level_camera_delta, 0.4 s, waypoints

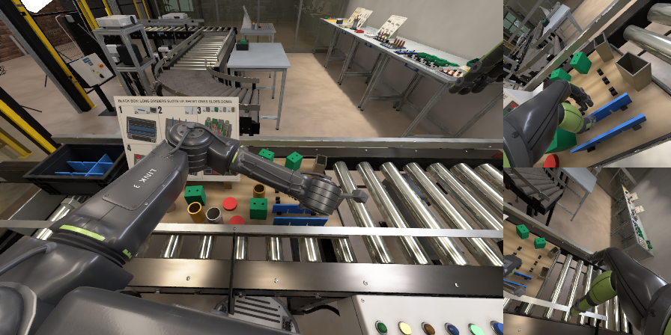R 354 118 244, 0 100 0, 18 0 98, 96, tips 15 -12 123, 21 106 124, 4 106 125, -13 107 122, -28 104 102. L 160 489 300, 0 100 1, -3 1 -100, 17, tips 15 -31 124, 24 -63 125, 6 -63 125, -10 -40 66, -21 -39 59. Base. Head 10 47. Camera 554, 0 73 68, 100 0 0

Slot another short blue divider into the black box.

R500500500t500500500 L501527500498500502501t500500500m500500500r500500500l500499500 B500500500
